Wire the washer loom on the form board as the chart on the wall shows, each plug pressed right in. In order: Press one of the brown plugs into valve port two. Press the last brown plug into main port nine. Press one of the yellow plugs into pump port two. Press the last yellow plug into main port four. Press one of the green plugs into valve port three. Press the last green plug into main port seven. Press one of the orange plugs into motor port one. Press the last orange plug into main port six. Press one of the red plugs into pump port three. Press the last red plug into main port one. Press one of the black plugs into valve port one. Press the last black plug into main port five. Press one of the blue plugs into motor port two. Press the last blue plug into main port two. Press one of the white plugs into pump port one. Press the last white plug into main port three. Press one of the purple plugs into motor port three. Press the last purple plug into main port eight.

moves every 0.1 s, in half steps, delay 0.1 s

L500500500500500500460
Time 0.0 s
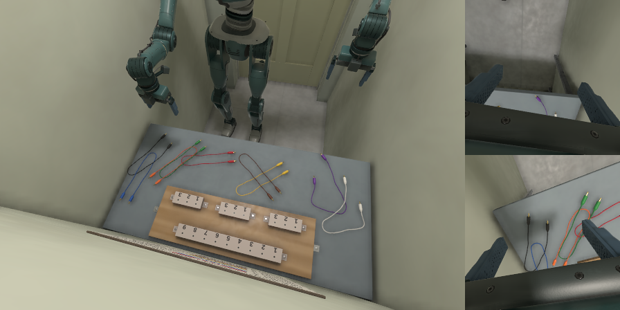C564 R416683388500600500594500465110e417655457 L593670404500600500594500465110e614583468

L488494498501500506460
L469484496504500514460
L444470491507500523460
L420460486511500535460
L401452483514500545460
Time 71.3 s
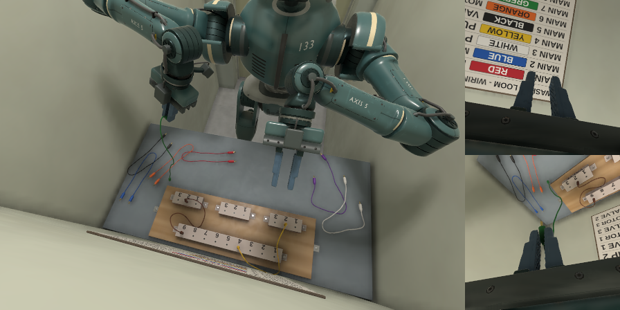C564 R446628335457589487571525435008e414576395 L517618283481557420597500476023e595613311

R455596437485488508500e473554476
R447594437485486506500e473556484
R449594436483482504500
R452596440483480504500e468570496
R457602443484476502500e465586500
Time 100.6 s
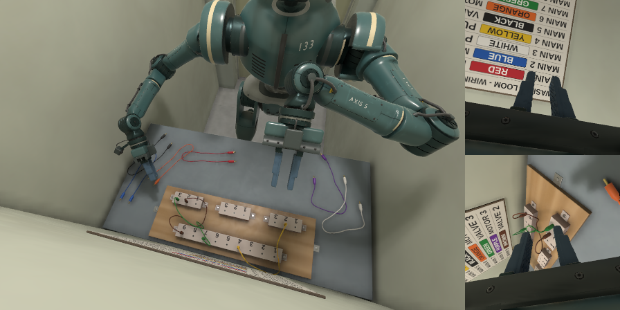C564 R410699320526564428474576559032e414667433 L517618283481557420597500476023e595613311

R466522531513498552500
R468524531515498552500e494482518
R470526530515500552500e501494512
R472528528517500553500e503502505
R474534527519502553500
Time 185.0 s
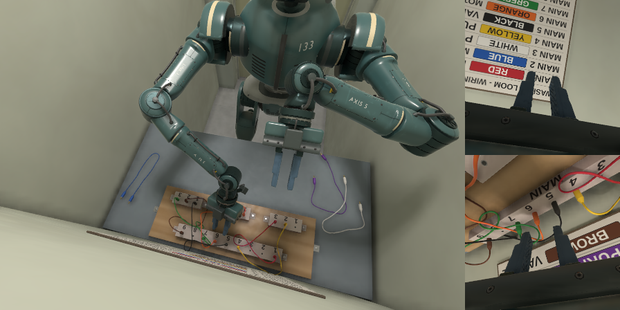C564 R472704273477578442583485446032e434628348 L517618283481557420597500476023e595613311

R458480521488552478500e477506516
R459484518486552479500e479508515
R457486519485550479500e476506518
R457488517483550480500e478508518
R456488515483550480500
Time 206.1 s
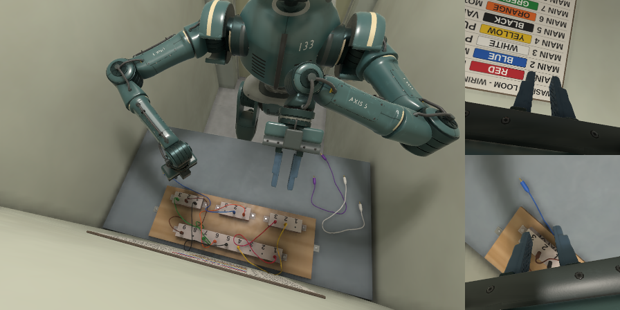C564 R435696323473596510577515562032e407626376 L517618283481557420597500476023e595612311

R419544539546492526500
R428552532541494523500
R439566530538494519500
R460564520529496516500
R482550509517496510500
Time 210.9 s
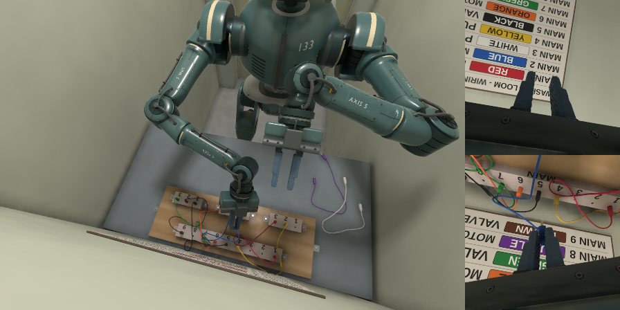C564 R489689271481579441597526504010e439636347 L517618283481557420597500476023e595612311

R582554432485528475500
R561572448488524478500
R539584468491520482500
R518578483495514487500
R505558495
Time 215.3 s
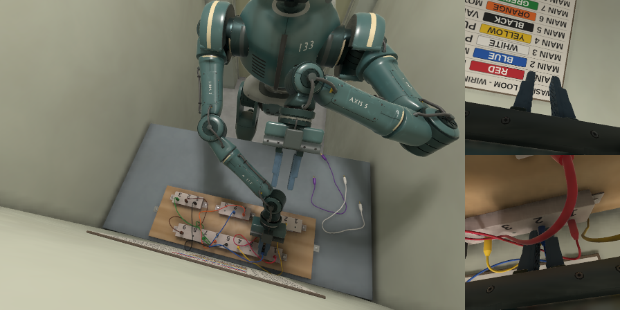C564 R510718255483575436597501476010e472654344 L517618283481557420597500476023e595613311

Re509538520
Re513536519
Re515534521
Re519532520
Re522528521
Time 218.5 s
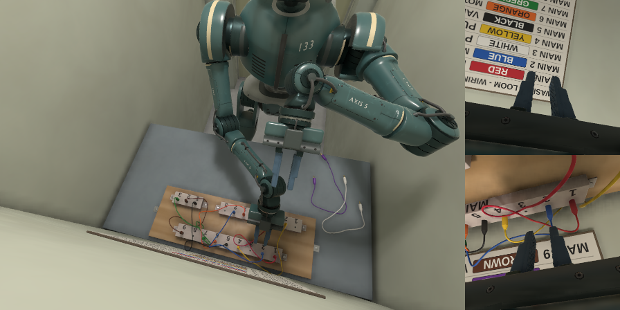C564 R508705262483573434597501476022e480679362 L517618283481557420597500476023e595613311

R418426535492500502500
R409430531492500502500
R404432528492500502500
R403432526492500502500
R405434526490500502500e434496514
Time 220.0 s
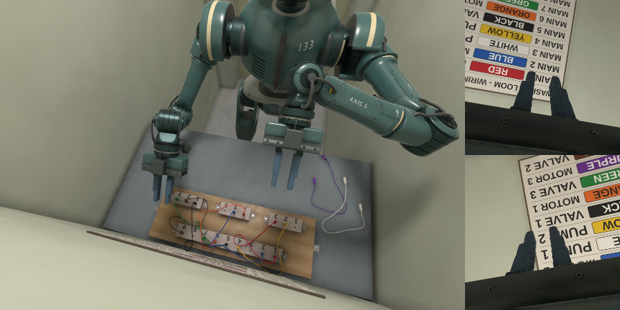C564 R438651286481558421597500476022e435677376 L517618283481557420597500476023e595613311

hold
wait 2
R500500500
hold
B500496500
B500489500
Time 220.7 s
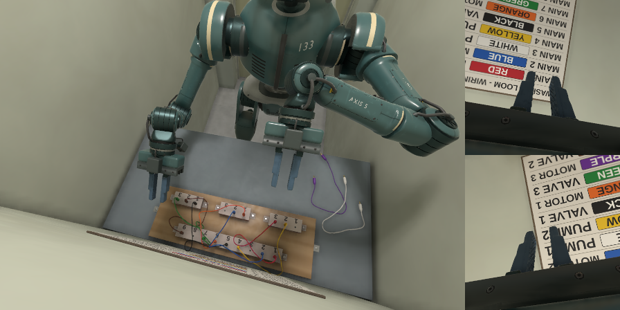C564 R436650286481557420597500476022e434676376 L517618283481557420597500476023e595613311

B501482500
B501476500
B501472500
B500468499
B500466499
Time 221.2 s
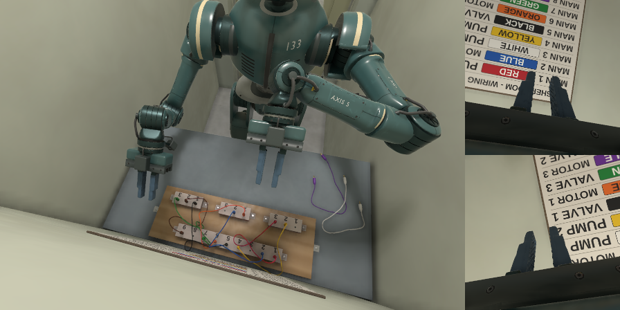C564 R427650288481557420597500476022e424676378 L507618285480557420597500476023e585613313

B501465500
B501466500
B501468500
B501471500
B501475500
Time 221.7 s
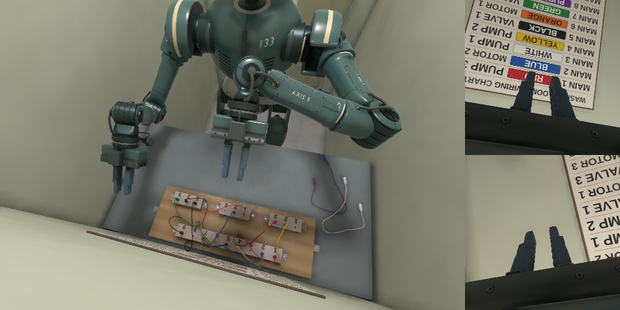C564 R408650292481557420597500476022e406676382 L489618289480557420597500476023e567613317

B500481499
B500488499
B500494500
hold
hold
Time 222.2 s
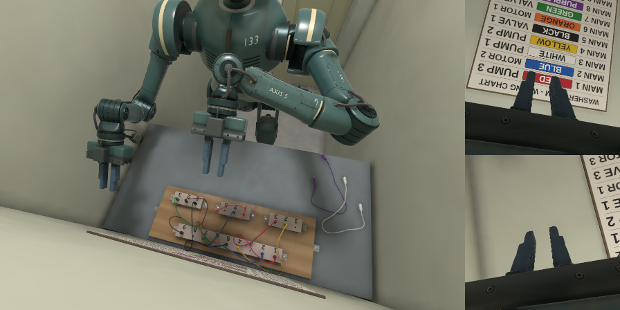C564 R399650295481557420597500476022e397676385 L480618292480557420597500476023e558613318

hold
hold
L512516505504500499510
L528534512508500500500
L546554519516500498500e549510508
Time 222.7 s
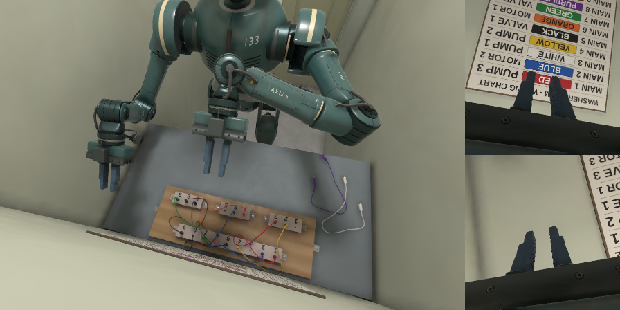C564 R399650294480557420597500476022e397676385 L481619292481558421597500476025e559613319

L558570527522500499500e567510514
L566582531528498497500
L572592533532498498500
L576592532536498497500
L578590532538498497500
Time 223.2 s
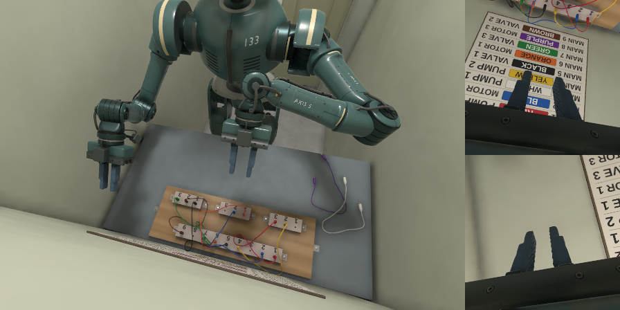C564 R399650294481557420597500476022e397676385 L496639299482574435597503477033e576621322

L582586531540498494500
L586582530542498494500e581522552
L590578529542498494500
L594574528544496493500
L599570525544496493500
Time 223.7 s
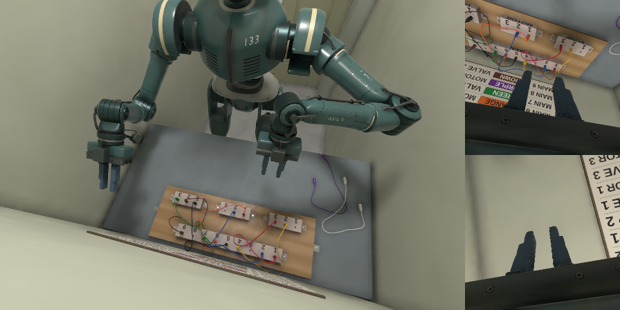C564 R400650294481557420597500476022e397676385 L519661308487593466598507481033e597629335

L600566522544496493500
L602562522544496493500
L604558521544496493500
L606558519543498491500
L606556519543498491500
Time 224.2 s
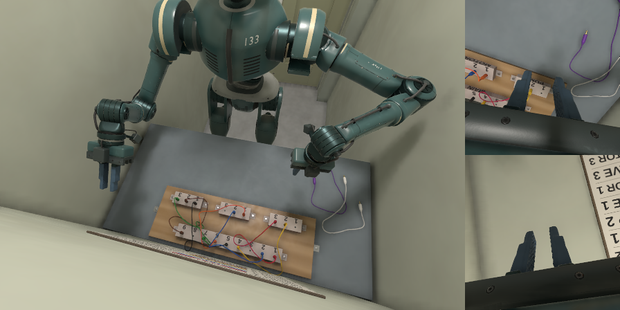C564 R400650294481557420597500476022e397676385 L546678314493600505599508487033e612630351

L606554519541498492500
L604554519539498490500
L602556520537498491500
L599558518535498491500
L597560517533498492500
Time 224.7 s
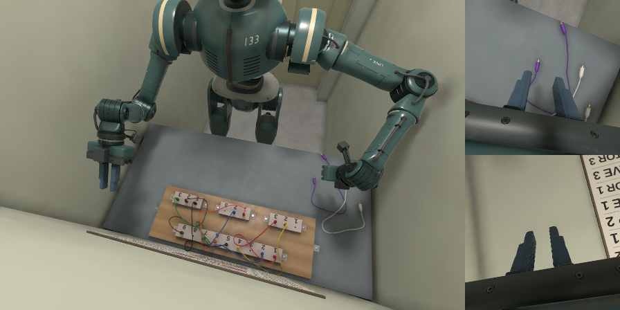C564 R400650294481557420597500476022e397676385 L574693319499591542600505492033e616631357

L593564516531498490500
L580570513525500492500
L565570511521500493500e479526474
L539560507515500494500e477526475
L519546501509500496500
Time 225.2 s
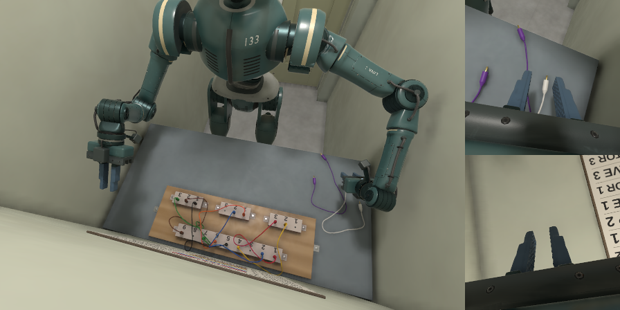C564 R400650294480557420597500476022e397676385 L596711323503576565600501494033e612638353

L506526500
hold
L498500500500502500500
L498500500
hold
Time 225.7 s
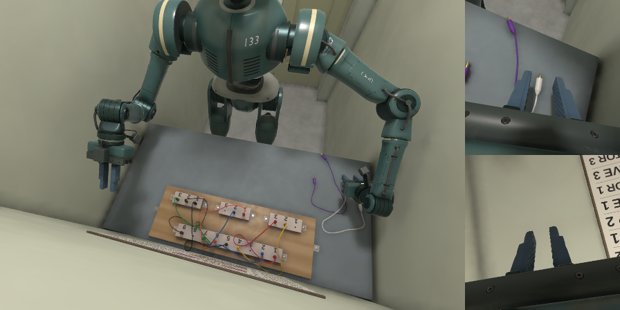C564 R400650294480557420597500476022e397676384 L599717324504573568600500494033e609642350

L500502500500500500487
L500508500
L500518500
L498528500
L498532500
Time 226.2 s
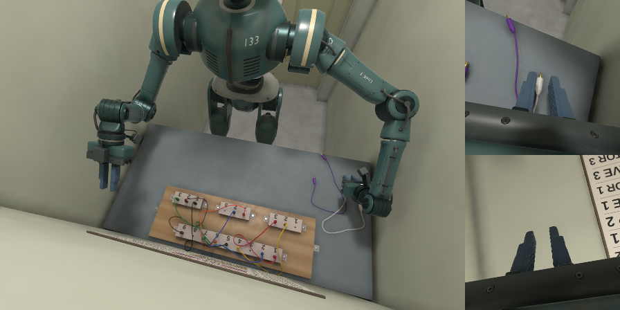C564 R400650294480557420597500476022e397676384 L599719324504573568600500494020e609643350

L500530500
L500524502
hold
hold
L500500498
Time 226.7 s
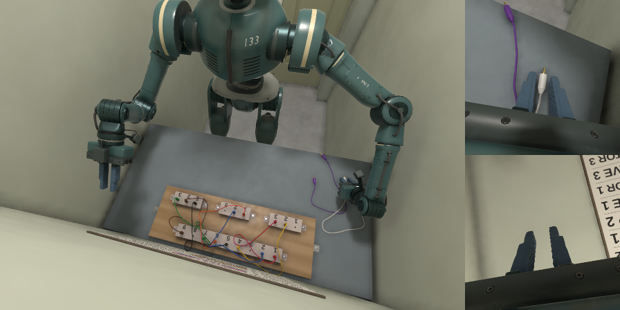C564 R400650294480557420597500476022e397676384 L599726324504573568600500494020e606646349

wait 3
L500502500
L500506500
L500508500
L500506500
L500500500
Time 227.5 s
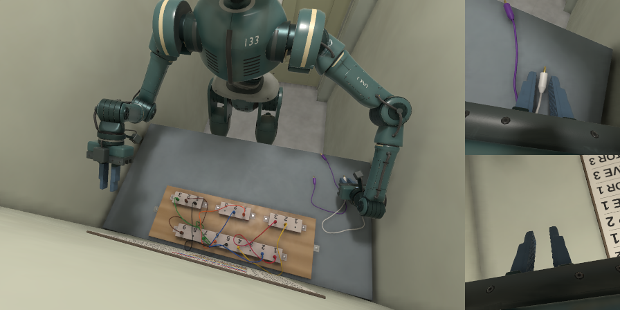C564 R400650294480557420597500476022e397676384 L598726324504573568600500494020e606646348

hold
hold
hold
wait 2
L502500500500500500481
hold
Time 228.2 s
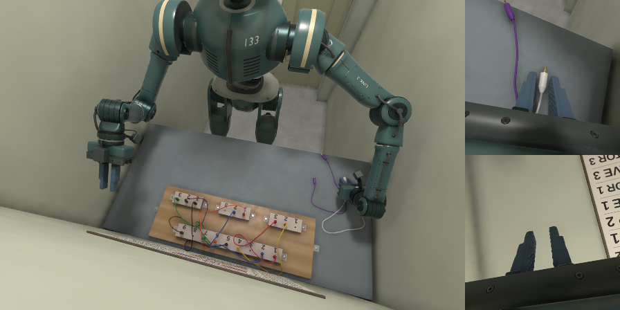C564 R400650294480557420597500476022e397676385 L598726324504573568600500494020e606646348

hold
hold
hold
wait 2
L489482505
L477462508499500502500
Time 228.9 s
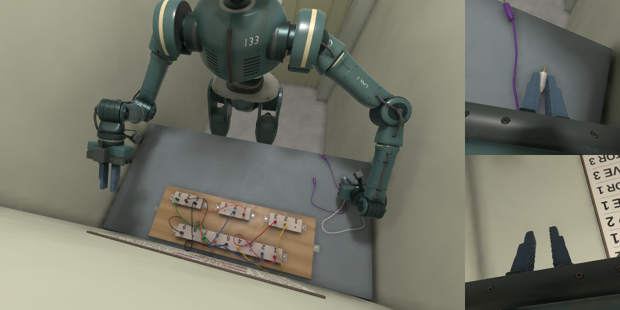C564 R400650294480557420597500476022e397676384 L599726324504573568600500494009e606646348

L462438512499502504500
L449422517500506506500
L435412520500508508500
L423410523499508511500
L414416528499508513500
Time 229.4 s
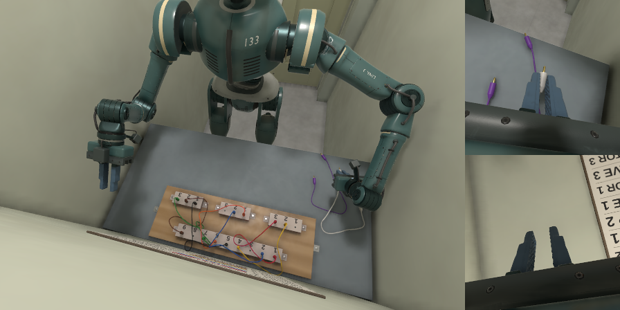C564 R400650294480557420597500476022e397676384 L587710327504574567599504490009e612639353

L406420530497510513500
L403428531497510513500
L399434532495510514500
L395440533496510516500e483498475
L393444533494510516500e477496467
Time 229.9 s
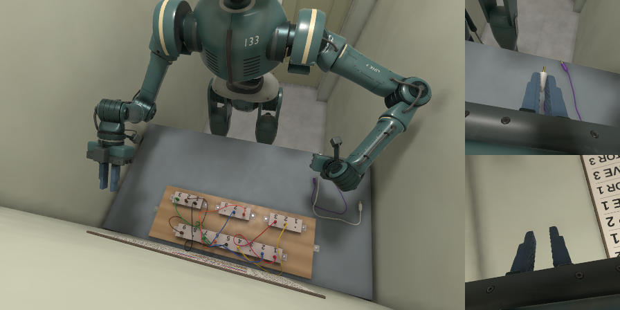C564 R400650294480557420597500476022e397676384 L563689335502577563597514480009e613635353

L393446533491510515500
L391446536489510515500
L391446534487510516500
L391446534487510516500
L391448534485510516500
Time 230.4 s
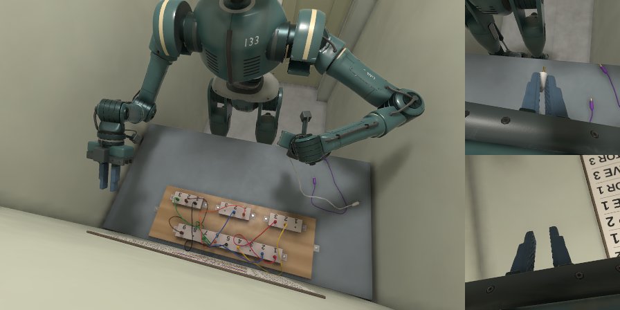C564 R400650294480557420597500476022e397676384 L534674345498583556592523468009e604635342

L391448536484510517500
L391448536482510517500
L391446534481508515500
L390448532479508516500
L392452523477508516500e390458457
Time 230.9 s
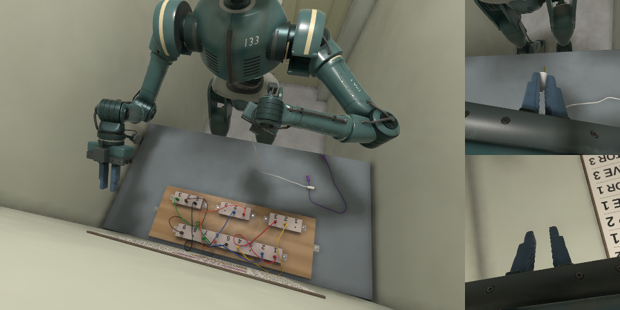C564 R400650294480557420597500476022e397676384 L508662353492590544585529456009e581633325

L409468490475506517500e421460474
L439490453473506515500e460478489
L493522421471506516500
L540546405471506516500
L567556405471504516500
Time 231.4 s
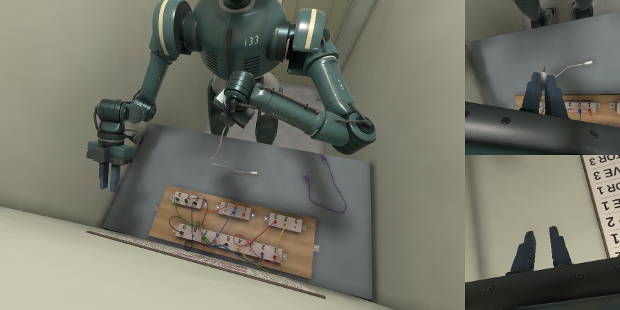C564 R399651294480557420597500476022e397676385 L487655348480596521577528443009e566627319

L572556410468502514500
L570556410468502512500
L572558410468502512500
L572558410468502512500
L572556410468500512500
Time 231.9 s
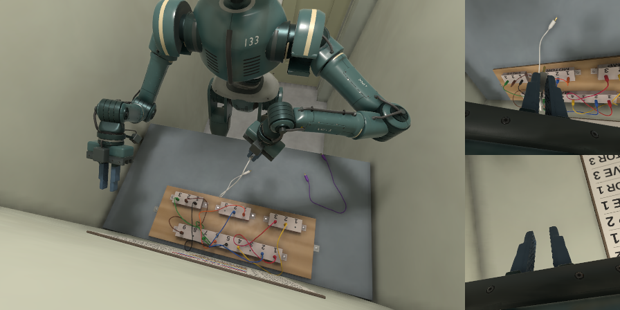C564 R399650294481557420597500476022e397676384 L505670323468595494572521434009e595635334

L570556410468498514500
L570558410468498514500
L571558412470498512500
L567558415472498511500
L565562416472498513500
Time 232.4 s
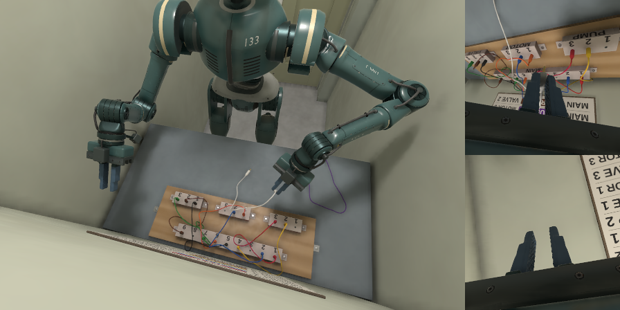C564 R400650294481557420597500476022e397676384 L524686299457585468571509430009e613636353

L562568420474498513500
L555572431476498510500e501510506
L544574444480496509500
L524562463487498507500
L510552483495498503500
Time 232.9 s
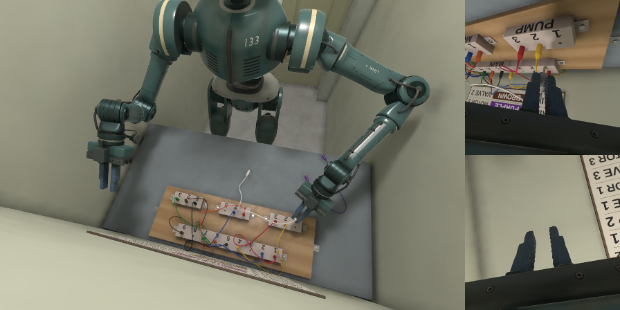C564 R400650294480557420597500476022e397676384 L540704279450570449572500430009e615638357

L502528493
L500508498
L500500500
hold
hold
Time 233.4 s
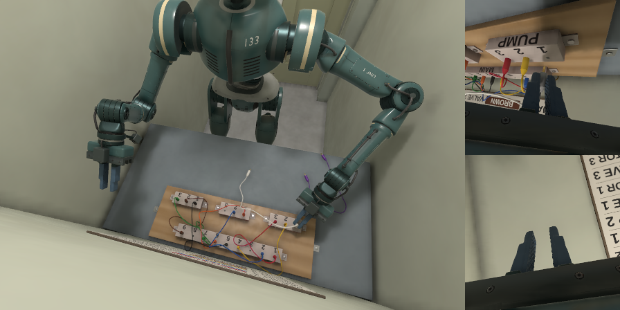C564 R400650294480557420597500476022e397676384 L541711277450568447572499431009e613641356

hold
hold
L502506500500500502500
L506514499502500501500
L506518499502500501500
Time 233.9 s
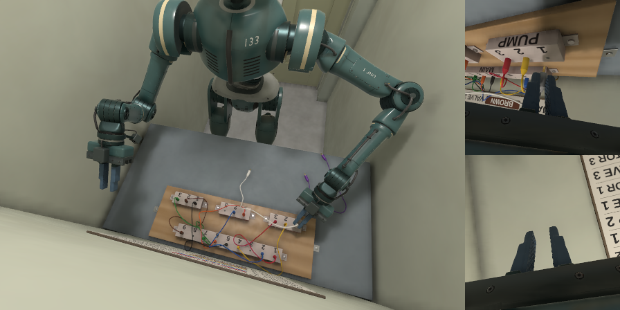C564 R400650294480557420597500476022e397676384 L542711277449568447572500431009e613641356

L502516500
L498512499
L497508497
L498508499
L500512500502500500500
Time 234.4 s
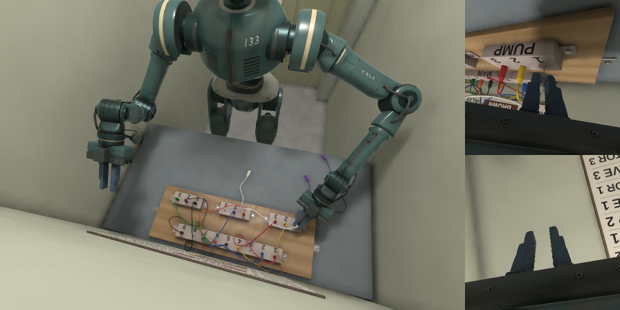C564 R400650294480557420597500476022e397676384 L542714276449568448572501431009e612642355

L500518502503500497500
L501524504
L501518504504500499500
hold
hold
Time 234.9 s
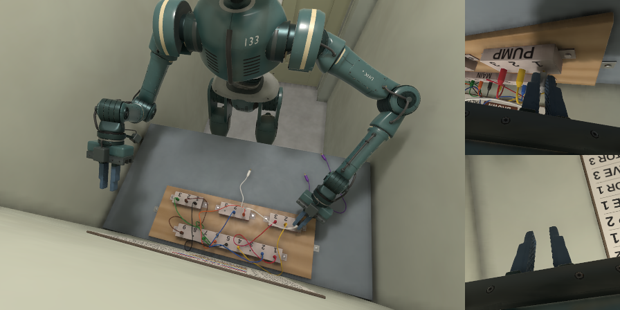C564 R399650295480557420597500476022e397676384 L542716276449568448572501431009e612643355

hold
L504524507505500497500
L506534509507502494500
L507540511509502494500
L509542512511500493500
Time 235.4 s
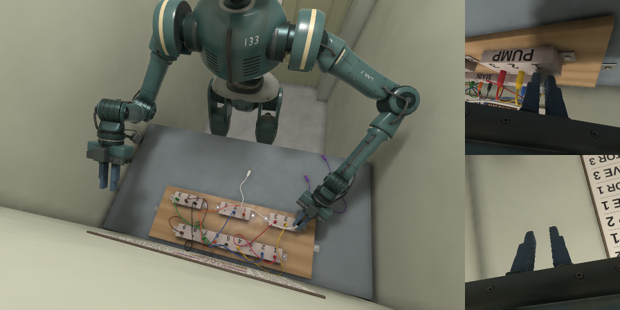C564 R399650295480557420597500476022e397676384 L542717276449569448572502431009e612644355

L510548514512500491500
L510552514514500490500
L510554514
hold
hold
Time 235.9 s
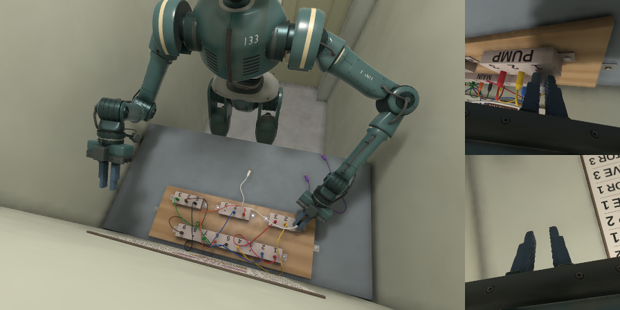C564 R399650295481557420597499476022e397676385 L542717276449568448572501431009e612644355

L507540513511500493500
L506528509507500494500
L503518505505500497500
L502508501503500497500
L502502500502500500500
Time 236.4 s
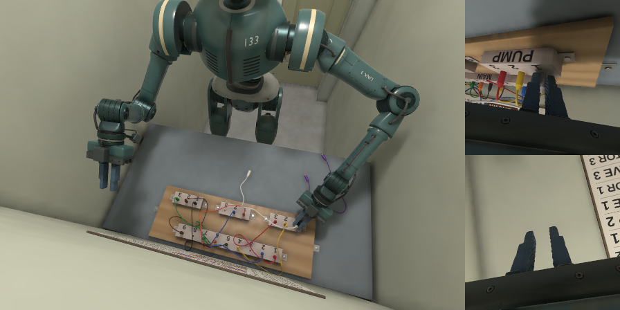C564 R399650295480557420597500476022e397676384 L542717276448568448572501431009e612644355

L502498500500500500500
L502496500
hold
hold
L500500500
hold
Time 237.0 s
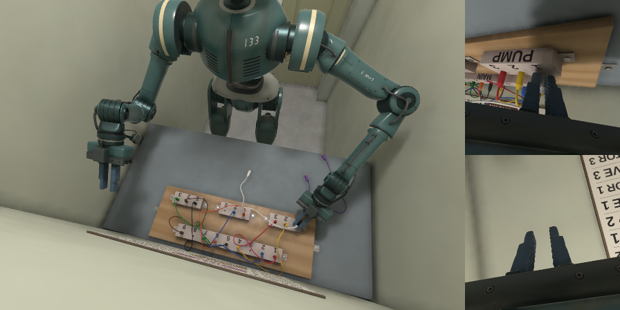C564 R400650294480557420597500476022e397676384 L542717276448568448572501430009e612644355

hold
hold
L500500500500500500513
hold
hold
hold
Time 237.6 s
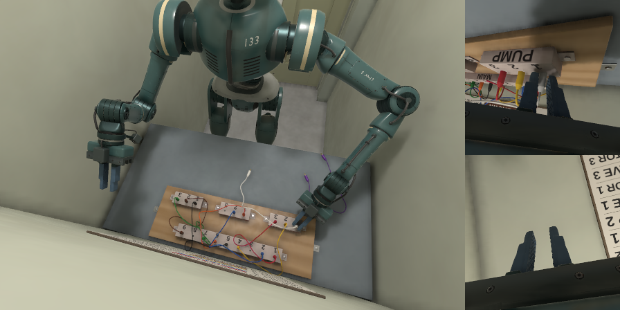C564 R400650294480557420597500476022e397676384 L542717276449568448572501431018e612644355

L503494505
L513480511
L520466522504500499500
L518456537516502498500
L508456548530506497510
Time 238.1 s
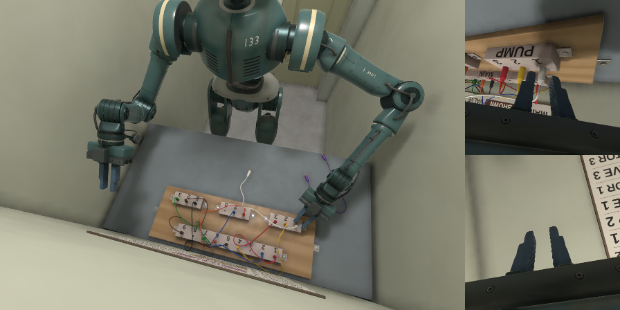C564 R400650294480557420597500476022e397676384 L544714278449568448572501431022e615640358

L491470554542510494500
L476484553549512492500
L469494549553512491500
L466498546553510489500
L464504544552510487500
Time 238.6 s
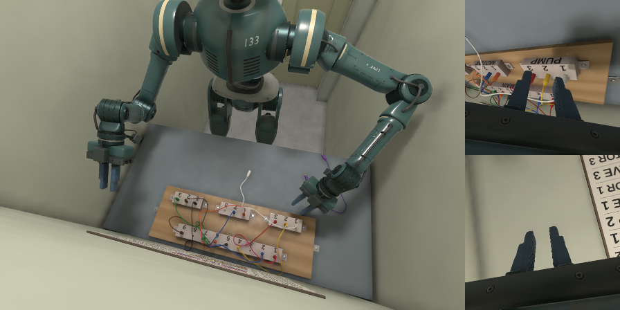C564 R400650294480557420597500476022e397676384 L542706293450585483567525430032e615636356

L461506541552510485500
L461508541552508485500
L461508543551506481500
L460506545550506477500
L455506544545506472500e426512442
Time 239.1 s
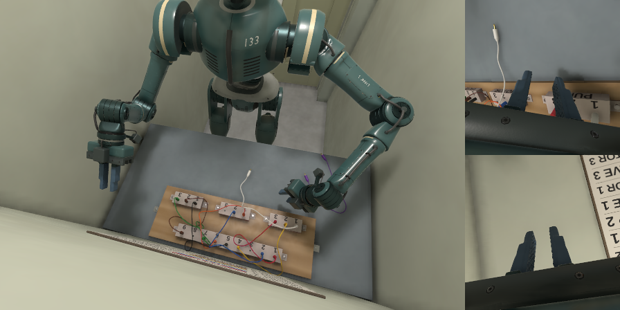C564 R400650294480557420597500476022e397676384 L531707304463588529567547443032e601643341

L454508547544506468500
L453508549538504464500
L447510552533502459500
L444510555526502454500
L442512558516504451500
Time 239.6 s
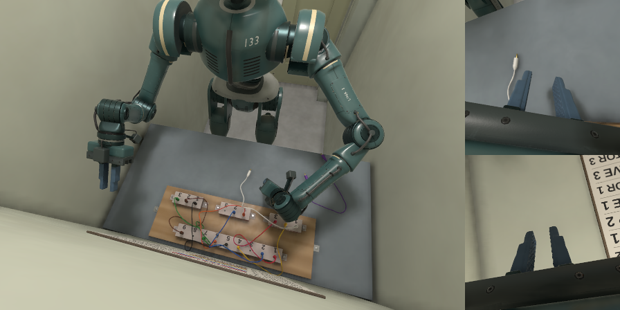C564 R400650294480557420597500476022e397676384 L518709317490577563579544458032e579647328

L442514556508504451500
L442520556502504452500
L449526550498504457500
L465530534494502468500e430510499
L482528517493502481500
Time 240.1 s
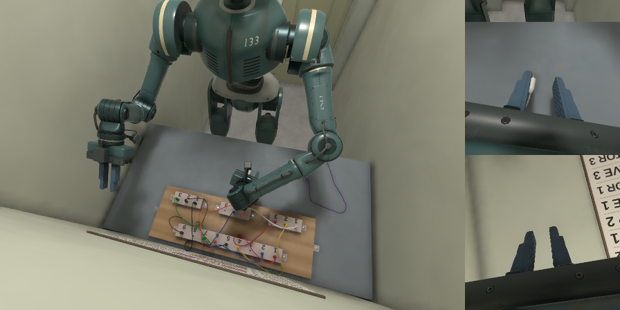C564 R399650294480557420597500476022e397676384 L503714332525568569590509457032e553653324

L493514506496500491500
L499504502500500498500
hold
hold
L500510500500500500487
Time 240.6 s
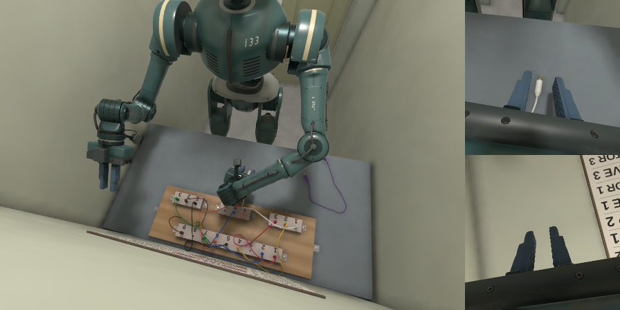C564 R400650294480557420597500476022e397676384 L501717334532567567590500457032e547653324

L500520498
L500528498
L500532500
L500530500
L500524500
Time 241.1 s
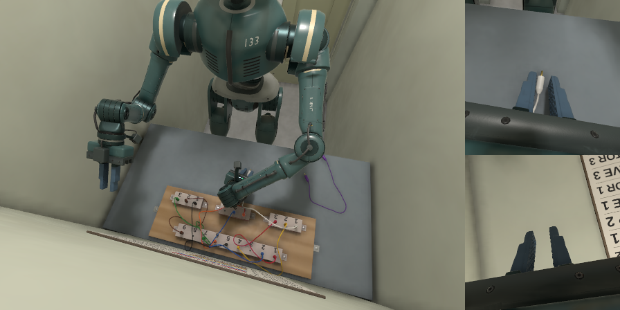C564 R400650294480557420597500476022e397676384 L501723334532567567590500457019e545656325

L500518500
L500514500
hold
L500506500498500500481
hold
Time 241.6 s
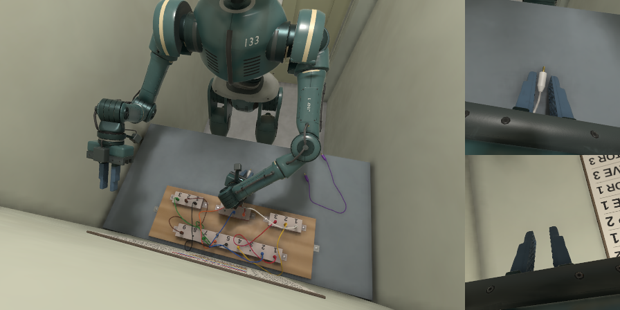C564 R400650294480557420597500476022e397676384 L501727334532567567590500457019e543658326

hold
hold
hold
L505506497
hold
hold
